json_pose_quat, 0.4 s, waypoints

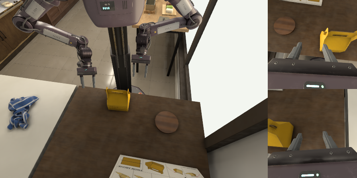R 252 -228 143, 66 -6 -74, -10 -100 0, 60. L 268 101 216, 65 -17 -74, -25 -97 0, 60. Base. Camera 803 -3 833, -57 7 -82, 13 99 -1
{"right": {"position": [0.252, -0.228, 0.143], "rotation": [0.017, 0.933, -0.045, 0.357], "gripper": 0.060}, "left": {"position": [0.268, 0.101, 0.216], "rotation": [0.046, 0.926, -0.119, 0.356], "gripper": 0.060}, "base": [0.000, 0.000, 0.000]}

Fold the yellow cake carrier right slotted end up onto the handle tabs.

{"done": true}
